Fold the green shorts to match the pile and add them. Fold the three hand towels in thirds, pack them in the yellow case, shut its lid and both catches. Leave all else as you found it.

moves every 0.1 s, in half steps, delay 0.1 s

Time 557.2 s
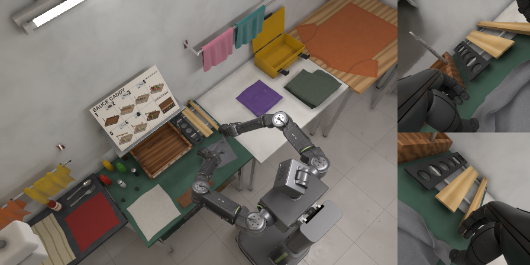C561 R500932477500600500435500576026t513520604i517558605m503558605r490558602l477560592e584851453 L470932443492599510565512425031t513482604i517439606m503439605r490438603l477437592e469855355

R538428436492500493500e533442513 L525426448485500488500e478442470
R539428434492500493500 L525426448484500487500
R537428435490500492500 L527428448484502487500
R537426435490500492500 L526428450484500487500
R537426435490500492500 L527428448484500487500
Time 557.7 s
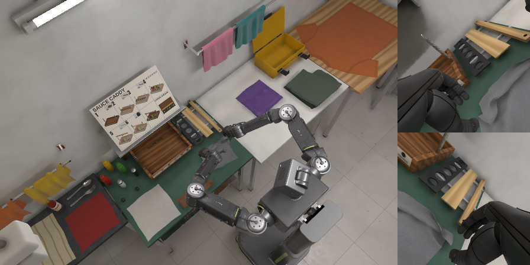C561 R507919465504600496435506576025t513520604i517558605m503558605r490558602l477560592e590841455 L474919434500600501565501424031t513482604i517439606m503439605r490438603l477437592e465846349

R537426435492500493500 L527426448484500487500
R535432439492500493500e522452498 L526430450485500488500e493454469
R527450455 L518450464488500491500
L512472481
hold
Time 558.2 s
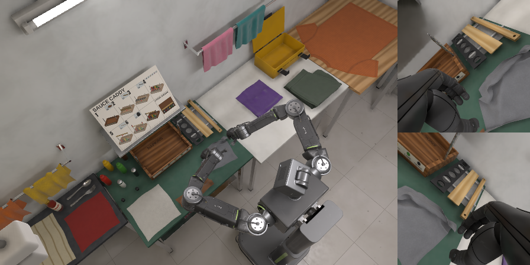C561 R514904452508599491436513576025t513520604i517558605m503558605r490558602l477560592e596831456 L480905423509599491565487425031t513482604i517439606m503439605r490438603l477437592e463836342

hold
L501498498
hold
hold
B500501500
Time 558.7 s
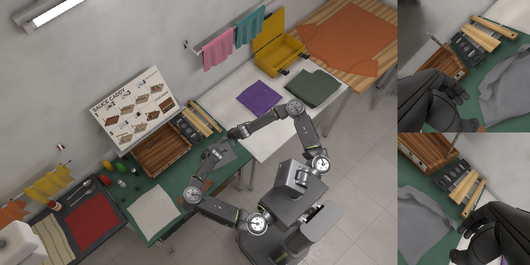C561 R515904452509599490436514575025t513520604i517558605m503558605r490558602l477560592e596831456 L480904423509599489565486425031t513482604i517439606m503439605r490438603l477437592e463836342

B503508500
B507522500
B511537500
B515548500
B517553500
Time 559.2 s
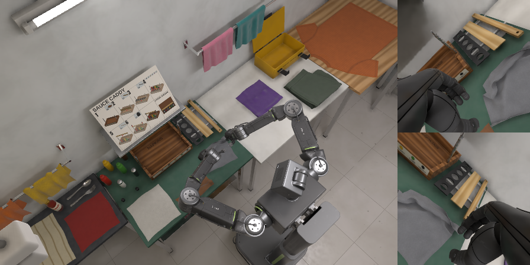C561 R506904448509599489436514575025t513520604i517558605m503558605r490558602l477560592e582831450 L471904419509599489565486425031t513482604i517439606m503439605r490438603l477437592e450836336

B517553500
B515548500
B511537500
B506521501
hold
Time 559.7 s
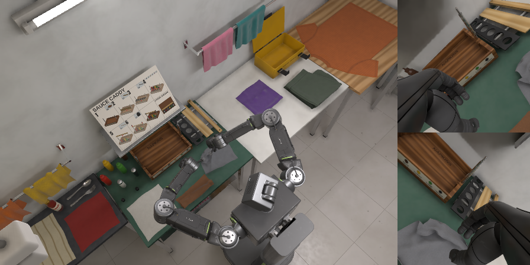C561 R480904437510599490436514575025t513520604i517558605m503558605r490558602l477560592e563831441 L446904408510599490565486425031t513482604i517439606m503439605r490438603l477437592e429836327

hold
hold
hold
hold
hold
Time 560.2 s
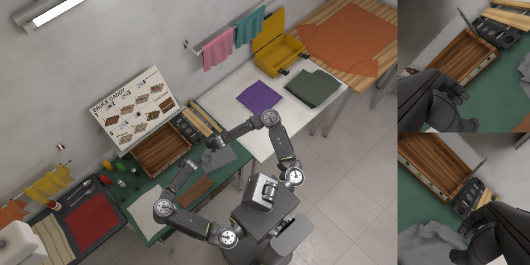C561 R481904438509599490436514575025t513520604i517558605m503558605r490558602l477560592e562831441 L447904408509599489565486425031t513482604i517439606m503439605r490438603l477437592e429836327

hold
hold
hold
hold
hold
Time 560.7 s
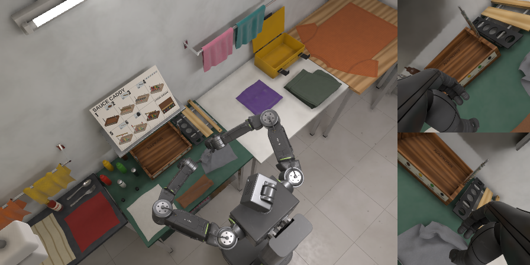C561 R481904437509599490436514575025t513520604i517558605m503558605r490558602l477560592e562831441 L446904408509599489565486425031t513482604i517439606m503439605r490438603l477437592e429836327

hold
R504514517503486503500t500504500i500495500m500495500r500495500l500495500 L519510506504504501500t500499500i500502499r500502500l500502500
R508530535505472509500t500509500m500490500r500490500l500490500 L536522512505506504500t500495500i500505499m500501500
R511542549506462511500t500510500i500495500m500495500r500495500l500495500 L550532520507508505500t500499501i500502500
R510546556506460511500t500503500i500495500m500495500r500495500l500495500 L553534523507510505500t500497500i500501500
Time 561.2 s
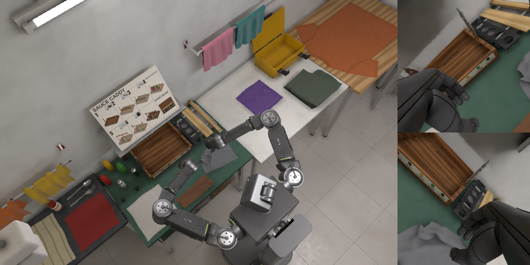C561 R481907441508599492429511569015t513526604i517554605m503552605r490552602l477554592e566834443 L449906409508599491563488424026t513480604i517442605m503439605r490440603l477439592e430837330

R510548556506458511500t500503500i500495500m500497500l500497500 L556534522509510506500t500492498i500504499m500503500
R510546556508458512500i500498499m500499499 L554534521509510506500t500501500i500499500m500501500
R510546556507458514500t501508498i500496499m500498499e525530508 L553534519509510506500e521522540
R510546556507458514500t500500501i501500500m500501500 L552534521509510506500t500505501e521522540
R510546556507458514500t500503499i500498500m500499500 L554534521509510506500e522526541
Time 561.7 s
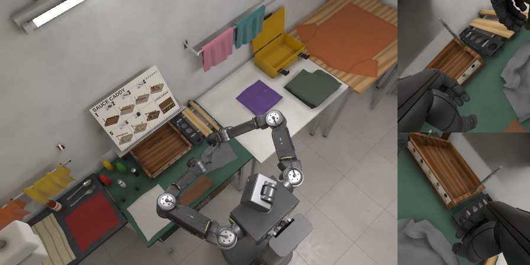C561 R482917453501600498411502545003t513533603i517548605m503548604r490549602l477550592e572841445 L460913415503600496558495419025t513479604i517442605m503441605r490440603l477439592e434842338

R509546553508460512500t499498501i500500501m500499501e509542504 L552536521509510506500e523528539
R503544542507466509500t500503499i500498500m500499500e501548503 L544540520507510505500
R496542526504470506500t500498500i500501500 L535544520506510502500
R490540515502474505500t500498500 L530546523504508501500
R488540508501476503500t500498501i500501500 L525546523502508501500
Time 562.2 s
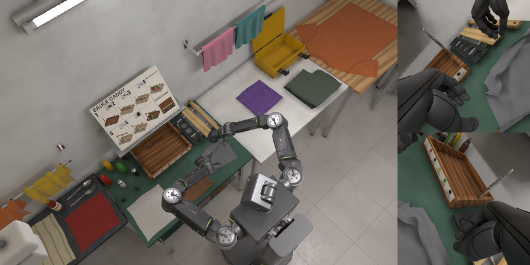C561 R483926462495600501402495520003t513532604i518547605m504548605r490549602l477550592e572849445 L469922420500600500552500415027t513481604i517441605m503441605r490440603l477439592e438848346

R488540508501476503500 L525546523502508501500
R488540508501476503500 L525546523504508501500
R488540508501476503500m500500501 L525546523504508501500
R489540506502476501500 L525546523504508501500e529532529
R489540506502476501500 L525546523504510501500
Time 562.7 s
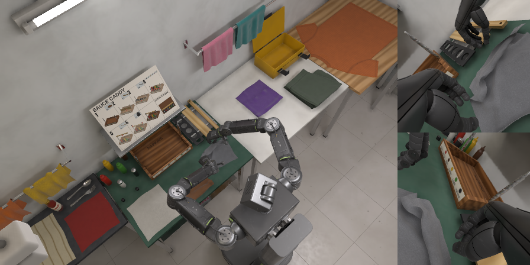C561 R480934464494600500400494505005t513531605i518548605m503548605r490549602l477550592e570860444 L474931425499600501548502412027t513481604i517441605m503441605r490440603l477439592e442855350

R489540506501476503500 L523544522
R492534503 L517540516502506501500
R496528500 L512534509
R499522497 L506530502
R501520496500498500500 L504528500e509534499
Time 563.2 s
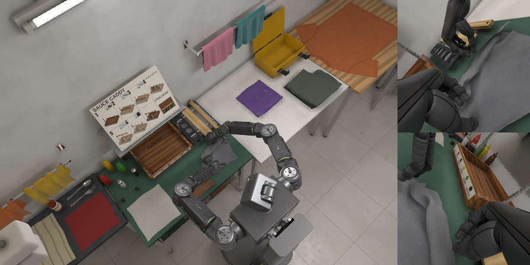C561 R478942466493600499401493491005t513531605i518548605m503548606r490549602l477550592e565870440 L478940430498600503543503410027t513481604i517441605m503441605r490440603l477439592e447861354

R501520496 L503528499e508536497
R501520496 L503528499e507538494
R501516498 L501524498
R500512496 L501516498
R499508497 L501512496
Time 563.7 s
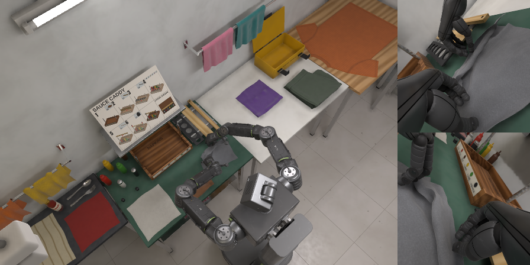C561 R478947466493600499401493490005t513531605i518548605m503548606r490549602l477550592e564874439 L478946430498600503543503410027t513481604i517441605m503441605r490440603l477439592e449867354

R500506496 L501508498
R501506496 L499508497
R501506496 L499508497
R501504498
R501504498 L501504498
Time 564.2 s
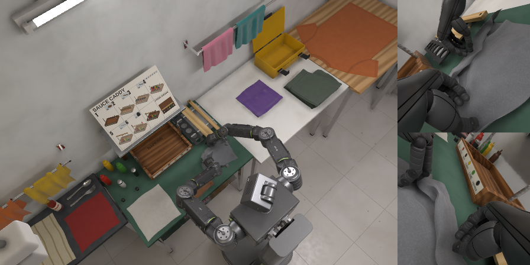C561 R478948466493600499401493490004t513531605i518548605m503548606r490549602l477550592e563875438 L479949430498600503543503410027t513480604i517441605m503441605r490440603l477439592e449869354

hold
hold
hold
Rt499499500 L507502494500498500500
L514502491500496500500
L522502487500494500500
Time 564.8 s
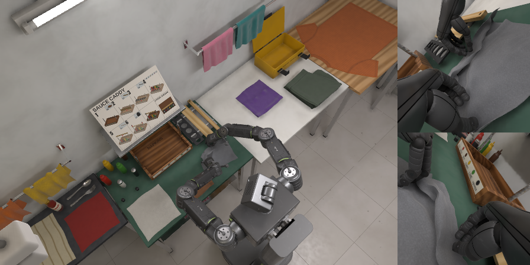C561 R478948466493600499401493490004t513531604i518548605m503548606r490549602l477550592e563875438 L479949430498600503544503410025t512479604i517441605m503441605r490440603l477439592e450870354

L527502487500494500500t501502501
R501504496 L527502487500492500500
L529502488t502504501
L529502488500494500500t502506501
Rt499499500 L529502488502494501500t503506501
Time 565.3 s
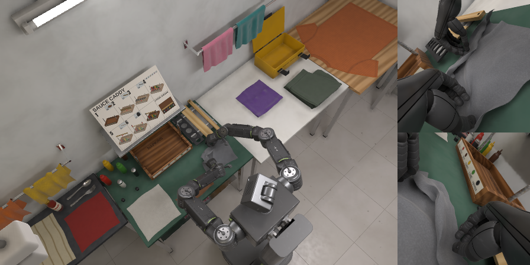C561 R478948466493600499401493490005t513531604i518548605m503548606r490549602l477550592e563875438 L483949428498600503547503412023t511476604i517441605m503441605r490440603l477439592e451871354

L527502487500492500500t503507501
L527502487500492500500t504507501
L527502487500492500500t504508501e513504510
L529502488500494500500
L529502488500494500500t503508501
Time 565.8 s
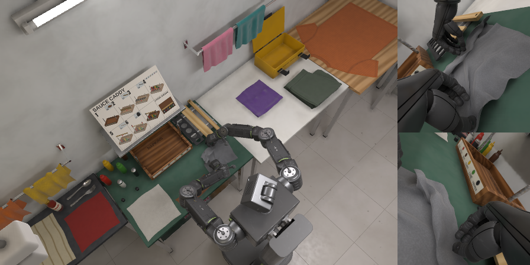C561 R478949466493600499401493490005t513531604i518548605m503548606r490549602l477550592e563875438 L489949425498600503552504415024t512478604i517441605m503441605r490440603l477439592e454873356

L529502488500494500500
L527502485501494498500t503508501
L527502485501494498500t503508502
Rt498500501 L529502486500492500500t502508502
L527502487t500501500i500502499r500505500l500505500
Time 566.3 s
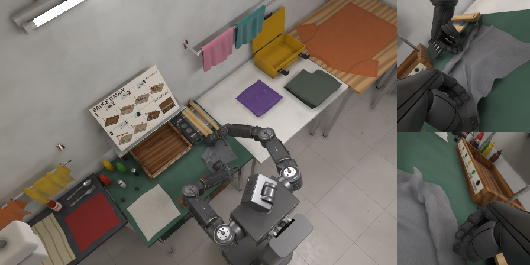C561 R478949466493600499401493490005t513531604i518548605m503548606r490549602l477550592e563875438 L494949423498600503556504417025t513479604i517441605m503441605r490440603l477439592e456874357

L521502491500496500500t500494499i500505499m500502500r500506500l500506500
hold
Lt500499500i500502500
Rt499498500 Lm500501500r500502500l500502500
L501500498m500501500r500502500l500502500
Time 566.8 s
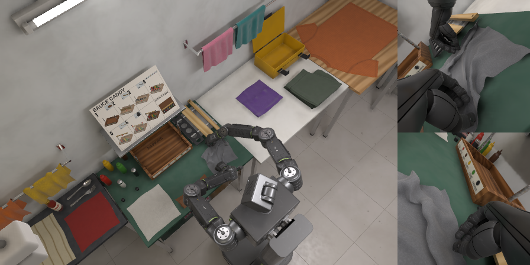C561 R478948466493600499401493490004t513532605i518548605m503548606r490549602l477550592e563875438 L497949422498600503558504418017t512473603i517445604m503443605r490446603l476445592e457875358

Lt501502500
Rt498498500 Lt501502501r500502500
Rt498497500 Lt501503501i500500501
hold
Ll500501500
hold
Lm500501501
L503502493r500501500l500501500
L505502487t500502501m500501500
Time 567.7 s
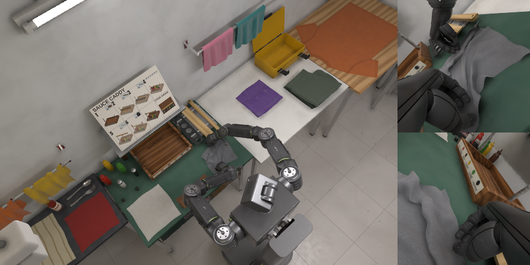C561 R478949466493600499401493490005t513531604i518548605m503548606r490549602l477550592e563876438 L497949422498600503558504418017t513474604i517445605m503444605r490449603l476448592e457875358

L505502483t500501501i500501500
Rt498497501 L506502481l501501500
L506502481m500501500r500501500
L506502481i500502500l500502500
L504502484t499503501m500502500r500501500
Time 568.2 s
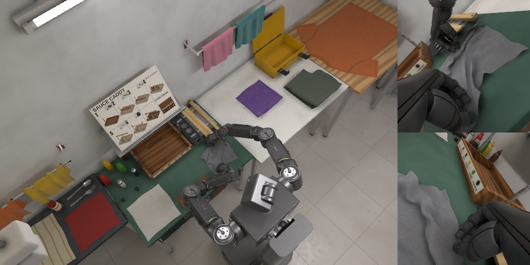C561 R478949466493600499401493490005t513531604i518548605m503548606r490549602l477550592e563876438 L498949419498600503558504418014t513471604i517445606m503445605r490451603l477449592e456876357

Lr500501500
Lt499502500i500502499r500502500l500501500
Lm500501500
Rt499497501 Li500502500
hold
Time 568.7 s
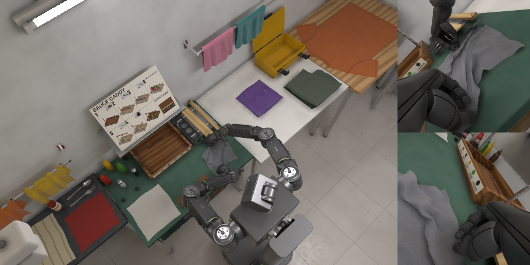C561 R478949466493600499401493490004t513531604i518548605m503548606r490549602l477550592e563876438 L499949418498600503558504418011t513471603i518448605m503447605r490453603l477451592e456876357

hold
R504488500t499490501i500506500m500506499r500505500l500506500 L499488497t500498500i500503499m500502500e499488504
R508474501t499483501i500511500m500511500r500511500l500507500 L496474499t501492498i500505498m500503499e494480504
R510458502t499482500m500510500r500509500l500508500 L496462500t501487496i500507497m500504498e491474505
R510452502t500495499r500506500l500507500 L494458498m500504498r500501500l500501500e490472504
R509450499t501502499 L495458496i500503499m500502499e491466507
